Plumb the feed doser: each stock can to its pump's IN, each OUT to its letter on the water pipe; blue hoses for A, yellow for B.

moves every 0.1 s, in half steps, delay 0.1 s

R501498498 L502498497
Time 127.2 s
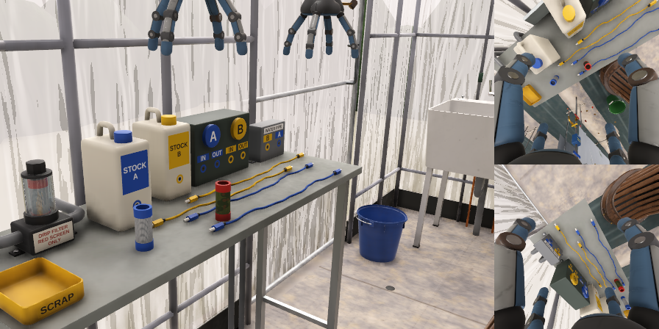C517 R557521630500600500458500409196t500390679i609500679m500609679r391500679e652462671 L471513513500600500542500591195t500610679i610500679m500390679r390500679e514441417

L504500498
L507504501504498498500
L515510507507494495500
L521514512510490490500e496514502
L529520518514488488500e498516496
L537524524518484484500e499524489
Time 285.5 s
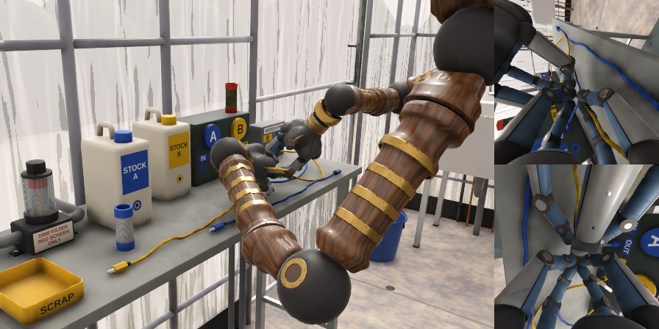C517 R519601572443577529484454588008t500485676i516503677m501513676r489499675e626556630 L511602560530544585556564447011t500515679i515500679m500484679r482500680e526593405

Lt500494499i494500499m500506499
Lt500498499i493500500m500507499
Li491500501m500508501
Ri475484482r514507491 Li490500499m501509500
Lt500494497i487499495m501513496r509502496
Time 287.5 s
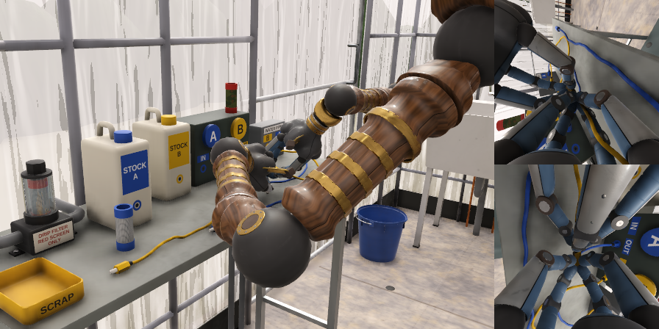C517 R519601572443577529484455588008t500486676i516503677m501513676r489499675e626556630 L511602560530544585556564447000t500509678i508500681m498491681r489500677e509573398

hold
hold
hold
hold
hold
hold
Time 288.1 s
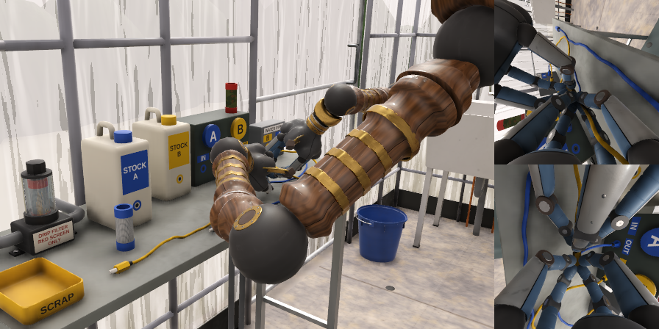C517 R519601572443577529484455588008t500486676i516503677m501513676r489499675e626556630 L511602560530544585556564447000t500509678i508500681m498491681r489500677e508573398

Rt501517489m490482488r513509492
hold
hold
Lr543500462
hold
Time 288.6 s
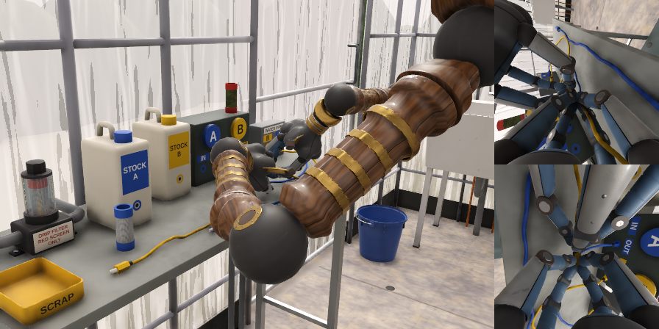C517 R519601572443577529484455588008t500486676i516503677m501513676r489499675e626556630 L511602560530544585556564447000t500509678i508500681m498491681r489500677e508573398

hold
hold
Rt501515491i478487485m492484490r512507493
Rt500506496i491496494m496493496r505503497
Rt500499500i501500500m500501500r499500500
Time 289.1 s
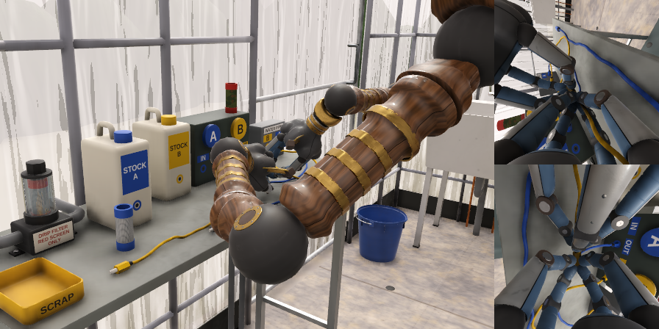C517 R519601571443577529484455588008t500485676i516503677m501513676r489499675e626556630 L511602560530544585556564447000t500509678i508500681m498491681r489500677e508573398

Rm500501500
Rt500498500i502500500m500501500r498500500
Rt500498500i502499500m500502500r498500500
Rt500494501i506499501m500508501r491500501
Rt500487502i512498502m499515502r484500503
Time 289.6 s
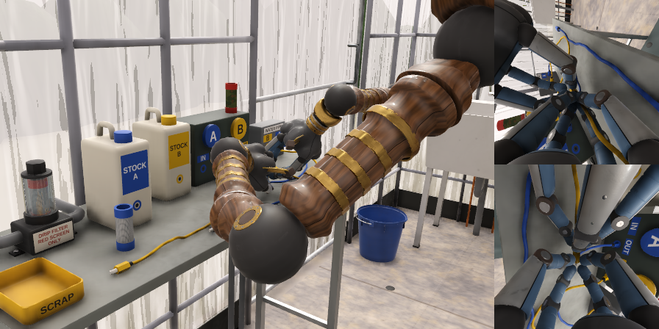C517 R519601571443577529484455588014t500482676i519503677m501516676r486499675e626556630 L511602560530544585556564447000t500509678i508500681m498491681r489500677e508573398

Rt500488502i511498502m499514502r485501503
Ri508498501
Rt500497501r495500501
Ri502499500
Rt500499500m500501500
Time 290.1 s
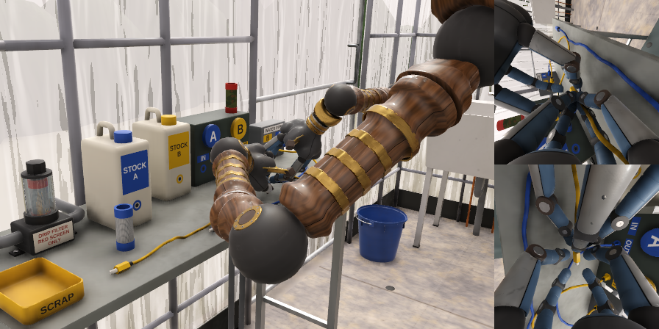C517 R519601571443577529484454588042t500469679i531501679m500530678r469500679e626556630 L511602560530544585556564447000t500510678i508500681m498491681r489500677e508573398

Rr499500500
hold
R510490500
R522480502
R531474509
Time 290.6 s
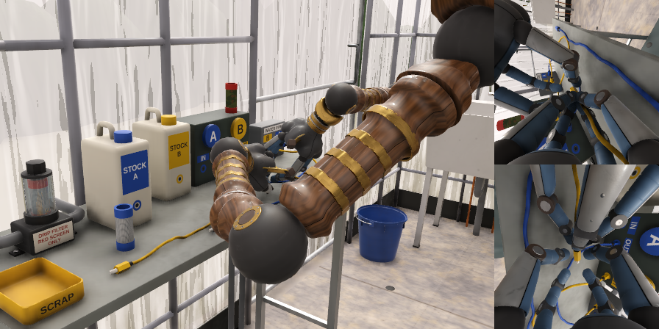C517 R520599572443577529484454588043t500469679i531500679m500531678r468500679e626556630 L511602560530544585556564447000t500510678i508500681m499492680r490500676e508573398

R535474517e529484518
R537476524e535482520 L502498497
R537478527500502500500e541486519 L499498494
R532478527493504499500 L499484492500492500500
R526480525484506498500 L499468492501484498500e503490480
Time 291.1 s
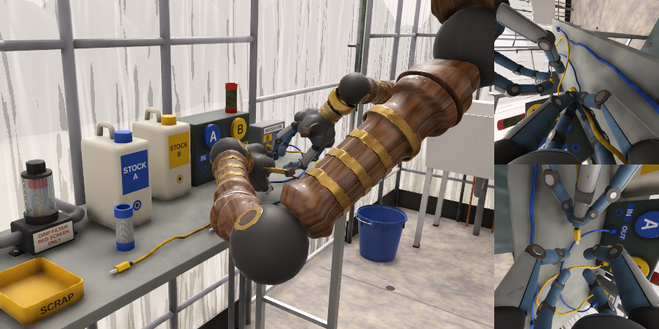C517 R529593577443577529485455588043t500468679i531500679m500531678r468500679e635552635 L511601560529544585557564448000t500510678i508500681m499492680r490500676e508573397

R518484519477506497500 L504470495504474498500
R508486516470508497500 L509480502506468499500e551552487
R503490515467508497500 L509488507507466501500e588596505
R500492516468506498500 L507494511507468501500e601606521
R500492520470506499500 L506496515504468501500
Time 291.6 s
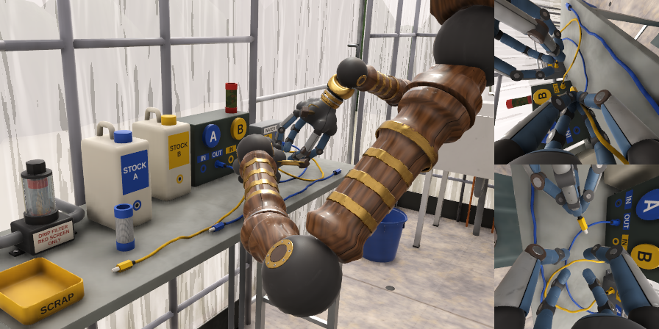C517 R532590582447584512490479597043t500468679i531500679m500531678r468500679e647555636 L511596560506540592569565467000t500510678i508500681m499492680r490499676e519582393

R501492524469506501500 L506500518504466501500
R503492528468506503500e553526491 L506502522504464501500
R504492534466504504500e554524489 L503500528503464502500
R505490539465504506500e554524486 L501500534503464502500
R506490541468504505500 L495500545503466502500e593558596
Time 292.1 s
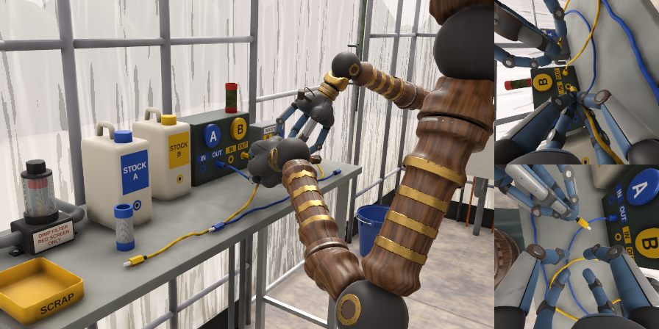C517 R532588589446583489495510599043t500468679i531500679m500531678r468500679e660562634 L511596566477536591574567493000t500510678i508500681m499492680r490499676e549607406

R506488541469502507500 L492500555502468501500e569542603
R505490539473500509500 L494500559499470502500e558532604
R506490541475500509500 L497500556500472503500e564526603
R506488541477500507500 L498502552500472503500e581522604
R509484550474500510500 L505506542499468502500e592514597
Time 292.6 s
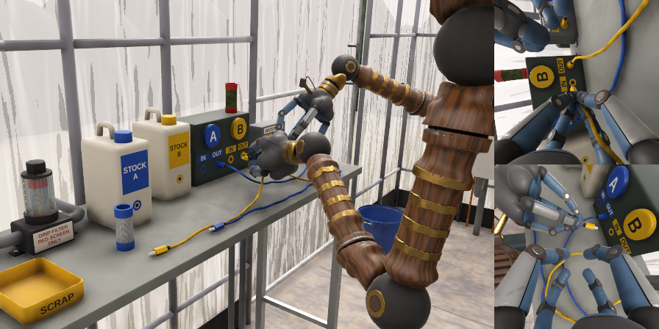C517 R534585600440574468494536593043t500468679i531500679m500531678r468500679e672568630 L507595581452534581572568514000t500510678i508500681m499492680r490499676e568618432

R510484559470500512500 L515510530500466500500e602506587
R512484560472498513500 L521512519500464503500e601502572
R509486553477498513500 L519512512502462504500
R507488543483498509500 L514514511502466504500
R505490532487498507500 L509518512502470504500
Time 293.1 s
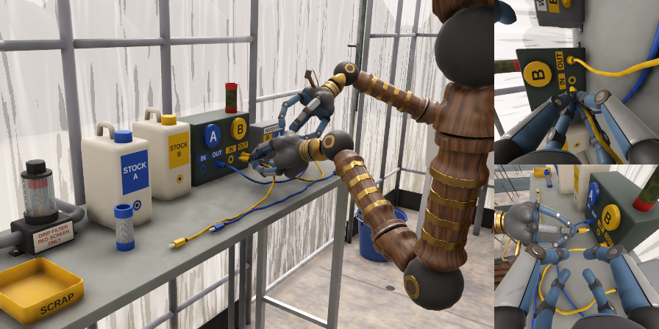C517 R536580615434557451488556582043t500468679i531500679m500531678r468500679e677574625 L509598587429532562563568537000t500510678i508500681m499492680r490499676e592619453

R504494518 L496518515500478503500
R502498504499500502500 L489518517499486502500
L489512511
L498504503502498501500
hold
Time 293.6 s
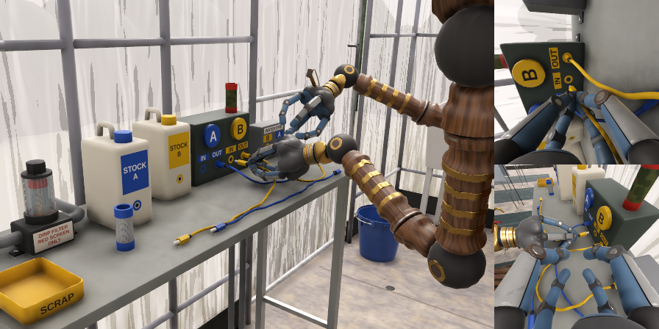C517 R536579618433553448486560579043t500468679i531500679m500531678r468500679e677576624 L507602590420531551556569546000t500510678i508500681m499492680r490499676e608615466

hold
hold
hold
hold
hold
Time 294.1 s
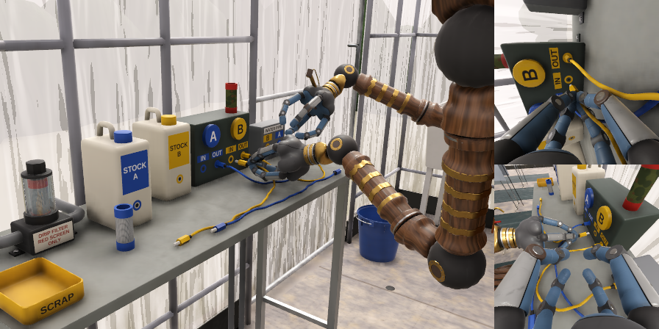C517 R536579618433553448486560579043t500468679i531500679m500531678r468500679e677576624 L507602591420530551555569546000t500510678i508500681m499492680r490499676e608615466

R499496494 L499500494
hold
R498498496
hold
hold
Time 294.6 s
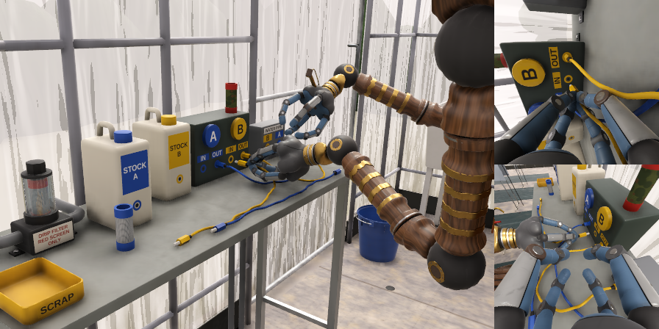C517 R536579618433553448486560579043t500468679i531500679m500531678r468500679e677576624 L507602590420530551555569546000t500510678i508500681m499492680r490499676e607616466

L497498510
L494496521
L491496518e513488535
L489498511e504492524
L486498505500500500500e504494518
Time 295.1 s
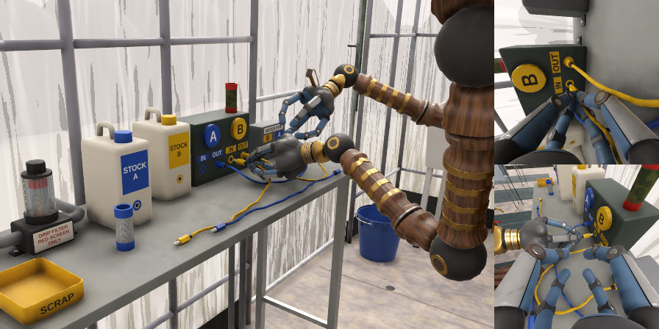C517 R536579618433553448486560579043t500468679i531500679m500531678r468500679e677576624 L506602594420530551555569546000t500510678i508500681m499492680r490499676e610614471

L492498504
L495498503
L495498503
L493500502
L492500501
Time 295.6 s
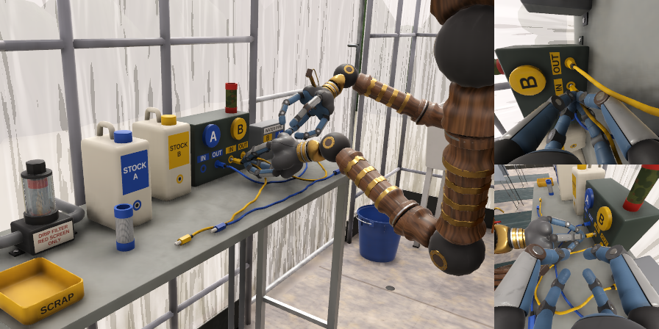C517 R536579618433553448486560579043t500468679i531500679m500531678r468500679e677576624 L503602596420530551556569546000t500510678i508500681m499491681r490499676e611612474

L487498500
L483496502
L482498504
L482498506
L481498508
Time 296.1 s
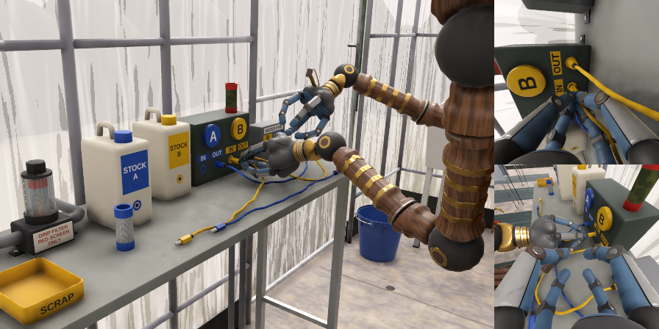C517 R536579618433553448486560579043t500468679i531500679m500531678r468500679e677576624 L501601597420531551556569546000t500509678i508500681m499492680r490499676e611611477

L479498511
L477500513
L475502513
hold
hold
